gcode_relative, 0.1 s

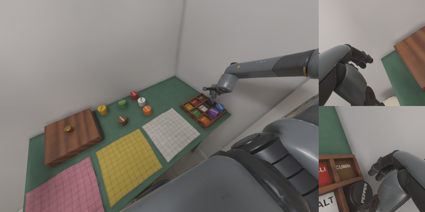R 426 -576 883, -6 -13 -99, 74 -67 5, 63, tips 16 7 123, 27 86 125, 6 87 125, -13 40 66. L 420 438 1059, 0 -1 -100, -96 -26 0, 96, tips 17 13 122, 29 -106 123, 6 -107 125, -18 -107 121. Base. Head -26 49. Camera 120 -34 1378, 59 -29 -75, -44 -90 0

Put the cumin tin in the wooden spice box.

T1 G91 G1 X2.5 Y9.9 Z5.1 A0.0 B-0.1 C0.8 S63.7
